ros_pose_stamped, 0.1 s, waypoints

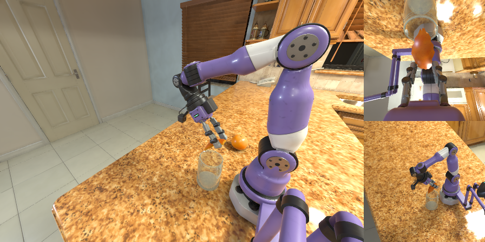R 137 21 203, -66 0 -75, -1 -100 0, 34. Camera 53 327 433, 51 -70 -49, -81 -59 0
pose: {position: {x: 0.1369, y: 0.0211, z: 0.2026}, orientation: {x: -0.935, y: 0.003, z: 0.355, w: 0.000}}
gripper: {position: 0.0337}

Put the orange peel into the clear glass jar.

pose: {position: {x: 0.1362, y: 0.0238, z: 0.2009}, orientation: {x: -0.935, y: 0.005, z: 0.354, w: 0.005}}
gripper: {position: 0.0318}
